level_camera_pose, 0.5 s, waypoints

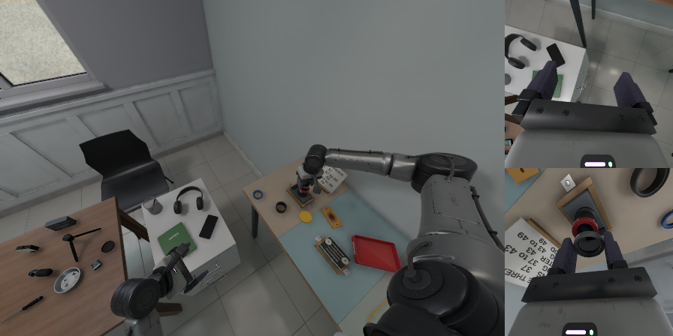R 245 642 443, 0 100 0, -98 0 -20, 46. L -189 606 112, 43 72 55, 65 18 -74, 94. Base. Camera 769, 0 77 64, 100 0 0
R561660361500600500402500480046 L453652278543572555565518426094 B500500500

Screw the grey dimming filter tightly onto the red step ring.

R563661360500600500405500469044 L453652278542572555565518426094
